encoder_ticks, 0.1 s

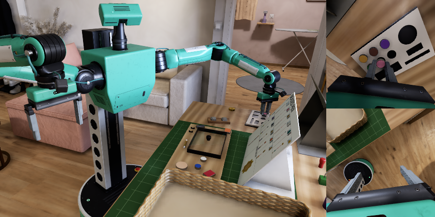R joints 1 112 13 102 115 -98 17, 445 -531 305, 0 0 -100, 0 -100 0, 110. L joints 105 64 -120 75 101 -76 -23, 617 575 37, 0 0 -100, -51 -86 0, 25. Torso joints 537. Base. Camera 1054 -788 624, -61 68 -40, 74 67 1
2062,3327,2194,3214,3359,933,2237,110,3238,2778,683,2898,3196,1188,1783,25,537,0,0,2048

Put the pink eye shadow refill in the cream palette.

2062,3327,2194,3214,3359,933,2236,110,3237,2777,683,2897,3196,1188,1784,19,537,0,0,2048
